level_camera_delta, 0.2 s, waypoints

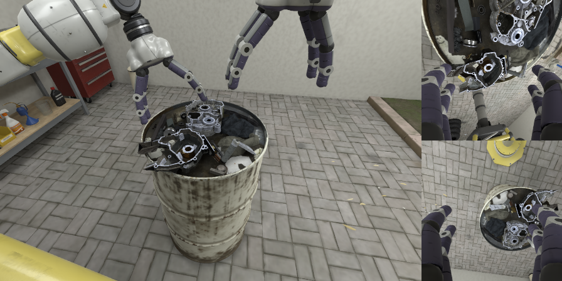R 172 195 495, 0 100 0, -100 0 -6, 202, tips 29 -117 235, 29 116 235, -29 116 235, -29 -116 235. L -141 358 622, 34 92 -20, 94 -30 18, 202, tips 29 117 235, 29 -117 234, -29 -117 234, -29 117 235. Camera 1434, 0 65 76, 100 0 0

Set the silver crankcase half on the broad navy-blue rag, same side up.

R500500500500500500500 L503496510504500507500r500500500
